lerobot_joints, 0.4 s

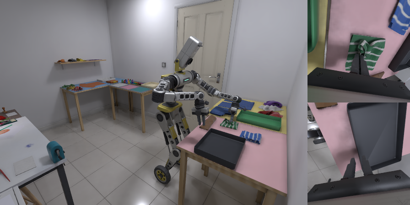R joints 84 68 -92 126 -107 79 -31, 393 -256 911, 21 0 -98, 98 2 21, 20. L joints 39 36 -41 78 75 -80 27, 494 185 788, 2 -47 -88, 9 -88 47, 2. Torso joints 403. Base. Camera 762 -1213 1429, -61 71 -34, 76 65 -2
{"right_j1.pos": 83.6, "right_j2.pos": 67.7, "right_j3.pos": -91.7, "right_j4.pos": 125.6, "right_j5.pos": -107.0, "right_j6.pos": 78.9, "right_j7.pos": -31.3, "right_grip.pos": 19, "left_j1.pos": 39.4, "left_j2.pos": 35.7, "left_j3.pos": -41.4, "left_j4.pos": 77.9, "left_j5.pos": 74.8, "left_j6.pos": -80.3, "left_j7.pos": 27.3, "left_grip.pos": 2, "t1.pos": 402.5, "forward.pos": 0.0, "left.pos": 0.0, "turn_left.pos": 0.0}

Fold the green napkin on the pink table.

{"right_j1.pos": 83.6, "right_j2.pos": 67.7, "right_j3.pos": -91.7, "right_j4.pos": 125.7, "right_j5.pos": -107.0, "right_j6.pos": 78.9, "right_j7.pos": -31.3, "right_grip.pos": 19, "left_j1.pos": 40.7, "left_j2.pos": 35.5, "left_j3.pos": -42.9, "left_j4.pos": 78.6, "left_j5.pos": 72.5, "left_j6.pos": -81.9, "left_j7.pos": 29.7, "left_grip.pos": 18, "t1.pos": 402.5, "forward.pos": -0.1, "left.pos": 0.0, "turn_left.pos": 0.0}
